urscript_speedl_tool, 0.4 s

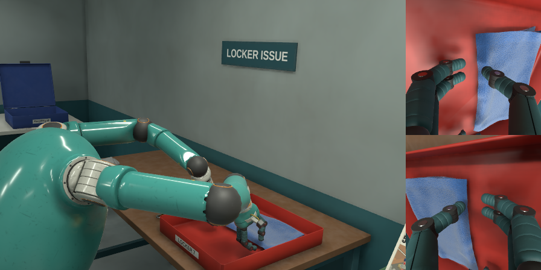R 190 626 1179, 35 90 24, -75 43 -50, 24, tips 0 -21 146, 12 20 147, -12 20 147. L 74 625 1344, 35 91 24, 75 -42 51, 24, tips 0 21 146, 12 -20 147, -12 -20 146. Base. Camera 1472, 1 23 97, 100 -3 0

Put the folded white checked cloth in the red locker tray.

speedl(in_tool([-0.085, -0.034, -0.163, -0.61, 0.01, -0.02]), a=5) # right
rq_move(175) # right
set_thumb([0.000, -0.019, 0.001]) # right
set_index([0.000, 0.017, -0.001]) # right
set_middle([0.000, 0.018, 0.000]) # right
speedl(in_tool([0.068, 0.032, -0.163, 0.63, 0.00, 0.00]), a=5) # left
rq_move(175) # left
set_thumb([0.000, 0.018, 0.000]) # left
set_index([0.000, -0.019, 0.000]) # left
set_middle([0.000, -0.020, 0.000]) # left
set_base([0.000, 0.000, 0.000])
